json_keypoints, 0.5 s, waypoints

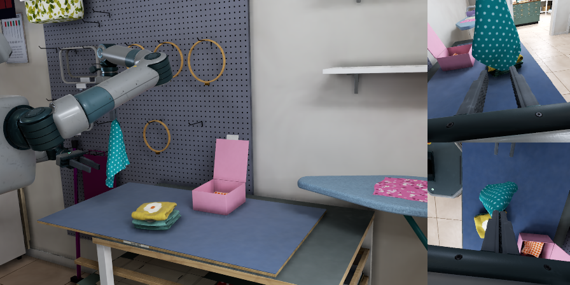R 550 -68 439, 0 0 -100, 100 -3 0, 2. L 550 83 205, -1 -97 -22, -100 1 0, 42. Base. Camera -732 -1299 657, 84 50 -20, 50 -86 -4
{"right": {"points": [550.0, -68.7, 559.0, 539.2, -68.0, 439.0, 560.7, -68.6, 439.0]}, "left": {"points": [551.4, 200.0, 231.3, 518.8, 83.5, 204.6, 580.6, 82.6, 204.6]}, "base": [0.0, 0.0, 0.000]}

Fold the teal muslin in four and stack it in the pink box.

{"right": {"points": [546.7, -67.5, 563.3, 536.5, -67.5, 443.3, 556.5, -67.8, 443.3]}, "left": {"points": [550.4, 198.3, 229.9, 517.9, 81.5, 204.5, 579.7, 80.6, 204.6]}, "base": [-0.1, -0.5, 0.000]}
